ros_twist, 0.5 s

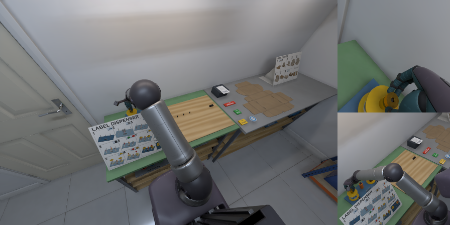R 695 175 121, -1 1 -100, 96 29 -1, 22, tips 13 28 124, 24 64 125, 6 65 125, -10 43 56, -22 41 51. Base. Camera 15 125 763, 62 -25 -75, -37 -93 0

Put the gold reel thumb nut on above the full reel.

twist: {linear: {x: 0.002, y: -0.001, z: 0.003}, angular: {x: 0.00, y: 0.00, z: -1.69}}
gripper: {position: 0.007}
thumb: {thumb_x: 0.003, thumb_y: -0.001, thumb_z: 0.002}
index: {index_x: 0.000, index_y: 0.000, index_z: 0.000}
middle: {middle_x: 0.000, middle_y: 0.000, middle_z: 0.000}
ring: {ring_x: 0.000, ring_y: 0.000, ring_z: 0.000}
little: {little_x: 0.000, little_y: 0.000, little_z: 0.000}
cmd_vel: {linear: {x: 0.000, y: 0.000}, angular: {z: 0.000}}
